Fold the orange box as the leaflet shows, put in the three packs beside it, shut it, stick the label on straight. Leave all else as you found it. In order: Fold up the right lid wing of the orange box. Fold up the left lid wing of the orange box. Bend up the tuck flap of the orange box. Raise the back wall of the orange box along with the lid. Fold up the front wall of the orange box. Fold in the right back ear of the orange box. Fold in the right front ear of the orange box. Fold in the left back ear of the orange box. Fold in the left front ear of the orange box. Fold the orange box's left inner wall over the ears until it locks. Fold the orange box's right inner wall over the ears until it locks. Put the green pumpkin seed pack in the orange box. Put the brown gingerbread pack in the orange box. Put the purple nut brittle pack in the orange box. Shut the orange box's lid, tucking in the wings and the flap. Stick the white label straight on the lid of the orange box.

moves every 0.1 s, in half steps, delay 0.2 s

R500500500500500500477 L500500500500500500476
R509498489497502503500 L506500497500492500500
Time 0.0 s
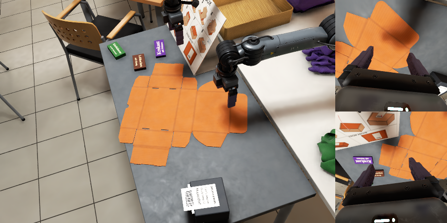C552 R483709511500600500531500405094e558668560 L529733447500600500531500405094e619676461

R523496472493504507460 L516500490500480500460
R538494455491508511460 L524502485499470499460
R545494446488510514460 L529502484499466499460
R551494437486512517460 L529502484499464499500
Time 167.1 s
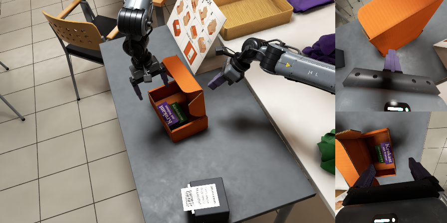C552 R463711437510599495410507456094e483600496 L515717444434575500522519596000e609654378

R508574503497500500500 L485596522499496504500
R507570504 L466590522
R504568504 L449578519500498500500
R504568501 L450550509
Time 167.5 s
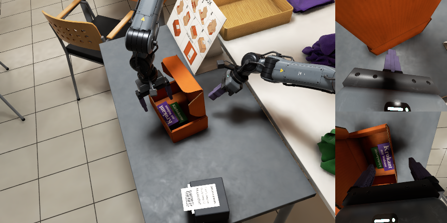C552 R465728437510599495410507456094e487612491 L514739450431572495515521597000e604658391

R506564503 L465522498
R504540499 L485508493
L496502496
hold
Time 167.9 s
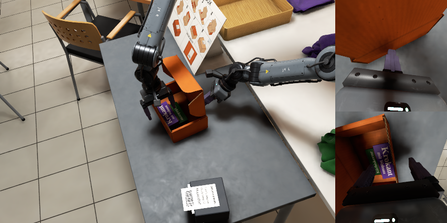C552 R466742438511599494410507456094e493623485 L505750452431572494514521597000e598658407

hold
L500500500
R501502499
R499516501
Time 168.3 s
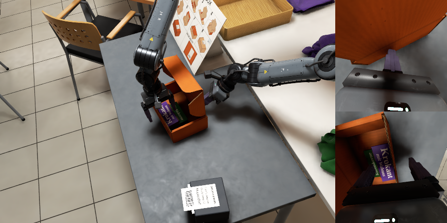C552 R466745438510599494410507456094e494624485 L504750451431572494514521597000e598658407

R500530503
R500532503
R499526501
R499520501
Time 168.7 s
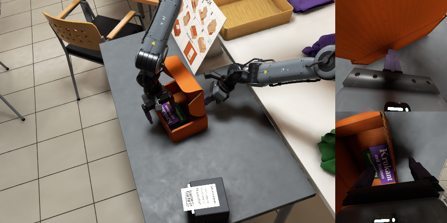C552 R466749439510599494410507456094e497627483 L504750451431572494514521597000e598658407

R501514501
hold
hold
hold
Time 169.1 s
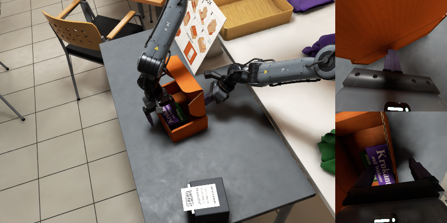C552 R467752439511599495410508457094e501631479 L504750451431572494514521597000e598658407

R497506500
R497508500
R503508503
R510508504
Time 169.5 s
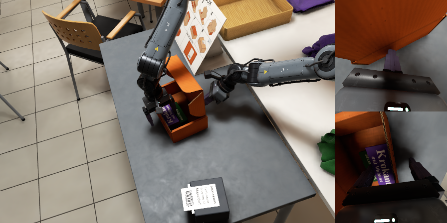C552 R467753439511599495410508457094e502631479 L504750451431572494514521597000e598658407

R517508509
R522508512
R522510512
R521508510
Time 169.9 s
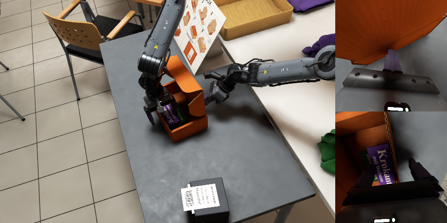C552 R468752440511599495410507456093e499630481 L504750451431572495515521597000e598658407

R522508509
R521506510
R515500507
R510492504
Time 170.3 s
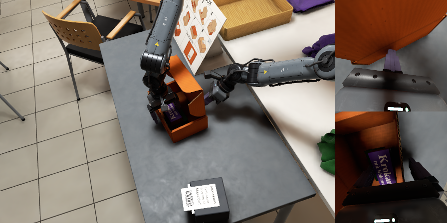C552 R471752441511599495410507456093e497628485 L504750451431572495515521597000e598658407

R504480501
R499470499
R490464496
R483462491
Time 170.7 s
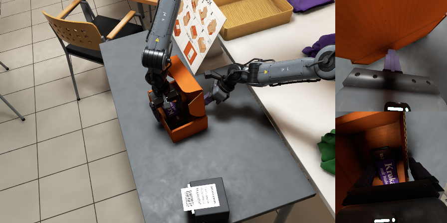C552 R473749442510599494410507456094e494626489 L504750451431572494514521597000e598658407

R475462488
R473464487
R483478491
R494494497
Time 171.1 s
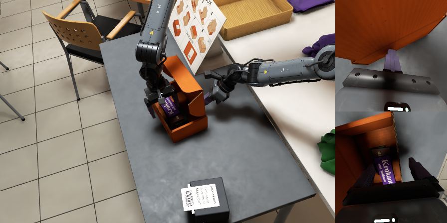C552 R469741440510599494410507456094e491620491 L504750451431572494514521597000e598658407

hold
hold
R479464510 L520484500
R459430523500502500489 L538468499
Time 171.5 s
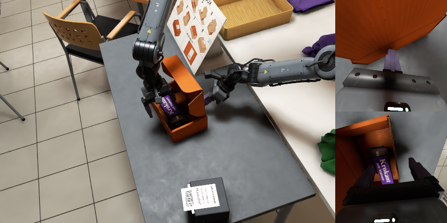C552 R467739439510599494410507456094e490619490 L504750451431572494514521597000e598658407

R447428543 L540462489
R452450566500500500475 L533460479
R456468584 L532460472
R459476590501500499480 L527460468
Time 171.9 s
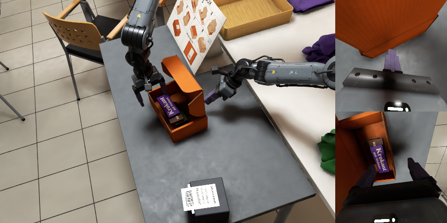C552 R459727446510599494410506457081e485611496 L511743450431572495514521597000e602659398

R459480590 L526460466
R458480588500500500485 L525458465
R459480590 L526460466e525488451
R460480583 L523462469e525488457
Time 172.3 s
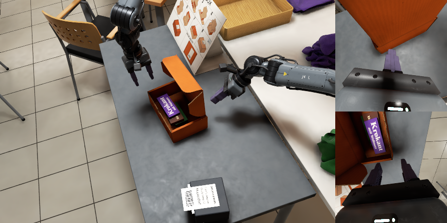C552 R449721466510599494410507457047e482605510 L517734443431572495515521597000e606656385

R477488551 L514478480e515492475
R493498515
R500500500 L500500500
R500500500
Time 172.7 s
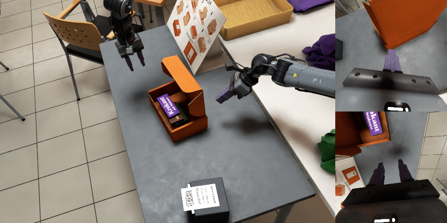C552 R443718480510599494410507457040e482601520 L521728438431572495515521597000e611654376

B500500499
B500500489
B500500473
B500500461
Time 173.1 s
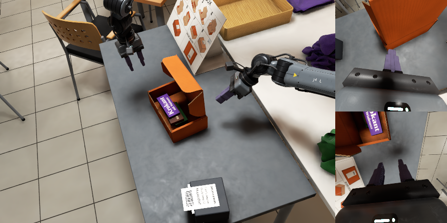C552 R443718481510599494410507457040e482601520 L521728438431572495515521597000e611654376

B500500461
B500500474
hold
hold
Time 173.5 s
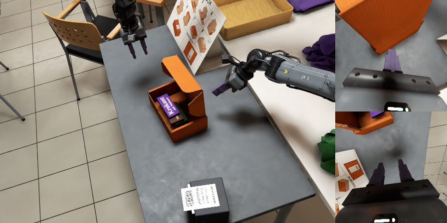C552 R445718500509599493406507467040e488601533 L518728448431572502525521595000e601654376

hold
hold
hold
R500504500 L500504500
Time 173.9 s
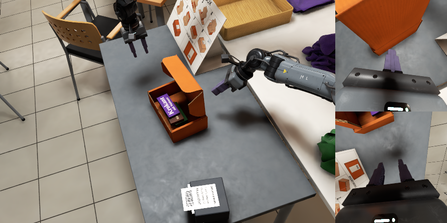C552 R445718500509599493406507468040e489601535 L518728448431572502526521594000e600654376

R500516500e500516500 L500516500e500516500
R500528500e500530500 L500528500e500530500
R503532500e500532503 L501532501e500534497
R500522500e500522503 L500522500e499524499
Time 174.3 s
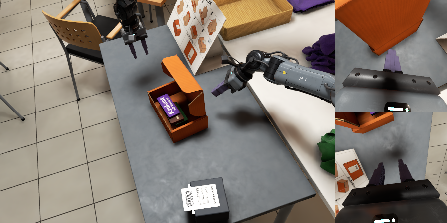C552 R445720500509599493406507468040e489603535 L518729448431572502526521594000e600655377

hold
hold
hold
hold
